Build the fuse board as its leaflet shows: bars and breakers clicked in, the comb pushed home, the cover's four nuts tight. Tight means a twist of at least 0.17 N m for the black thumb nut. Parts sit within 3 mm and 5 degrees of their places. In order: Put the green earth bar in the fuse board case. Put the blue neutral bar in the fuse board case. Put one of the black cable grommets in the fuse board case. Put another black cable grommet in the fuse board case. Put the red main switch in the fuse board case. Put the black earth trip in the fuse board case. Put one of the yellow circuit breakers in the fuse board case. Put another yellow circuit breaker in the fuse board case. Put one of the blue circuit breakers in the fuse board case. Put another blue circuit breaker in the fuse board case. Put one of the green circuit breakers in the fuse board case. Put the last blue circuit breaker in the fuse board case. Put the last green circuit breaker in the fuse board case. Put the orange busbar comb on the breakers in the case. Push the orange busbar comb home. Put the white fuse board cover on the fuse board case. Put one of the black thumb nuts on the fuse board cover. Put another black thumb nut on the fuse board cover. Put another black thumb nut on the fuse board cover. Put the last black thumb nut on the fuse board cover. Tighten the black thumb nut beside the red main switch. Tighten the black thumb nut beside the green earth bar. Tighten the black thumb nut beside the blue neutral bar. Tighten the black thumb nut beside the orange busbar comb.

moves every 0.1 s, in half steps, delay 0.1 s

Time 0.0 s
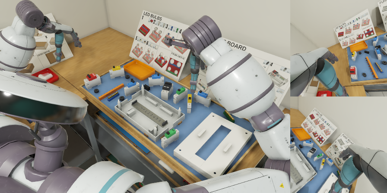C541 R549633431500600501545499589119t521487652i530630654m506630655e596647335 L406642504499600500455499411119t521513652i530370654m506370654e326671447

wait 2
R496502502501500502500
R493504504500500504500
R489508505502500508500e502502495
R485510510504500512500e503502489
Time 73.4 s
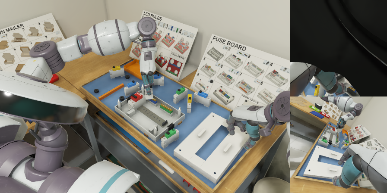C541 R579666384500600500453500588029t521523653i522593655m509554592e591633253 L498671466503600500508499600051t522491653i521395655m509444578e398630470

L478502475502578504500e543444491
L478502475502578504500e536408486
L478506480502570504500e530410484
L483520484502558504500e523430484
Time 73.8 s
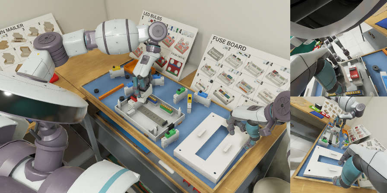C541 R579666384500600500453500588029t521523653i522593655m509554592e591634253 L494671462502600500555499584051t522491653i521395655m509444578e403620468

L488538490501538502500e519454488
L494548496501518502500e509486495
L496548500499506503500e507510501
L498532501
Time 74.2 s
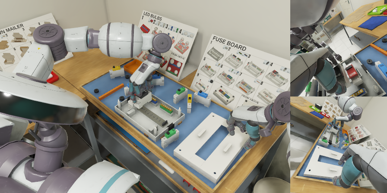C541 R579666384500600500453500588029t521523653i522593655m509554592e591634253 L492681460501600499573500568051t522491653i521395655m509444578e407611466

L500516500
hold
hold
hold
L497498504
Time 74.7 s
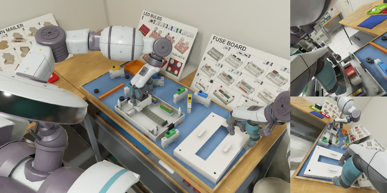C541 R579666384500600500453500588029t521523653i522593655m509554592e591634253 L492683460501600499573500568051t522491653i521395655m509444578e407612466

L494498505501500502500
L494502505
L496508502
L500518500
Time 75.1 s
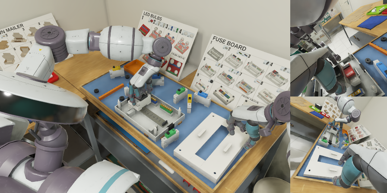C541 R579666384500600500453500588029t521523653i522593655m509554592e591634253 L491683461500600499573500568051t522491653i521395655m509444578e406613467

L502526499
L500530500e505512502
L500530500e503508501
L500522500
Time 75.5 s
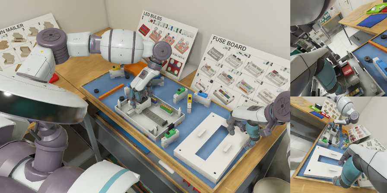C541 R579666384500600500453500588029t521523653i522593655m509554592e591634253 L491689461500600499573500568051t522491653i521395655m509444578e407616467

L500512500
L500506500
L500498500
L500496500
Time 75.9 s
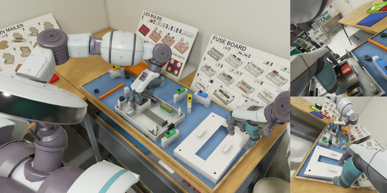C541 R579666384500600500453500588029t521523653i522593655m509554592e591634253 L491690461500600500573500568051t522491653i521395655m509444578e407616467

L500494500
hold
hold
R494502514500504500500t500496500i500504500 L499500498
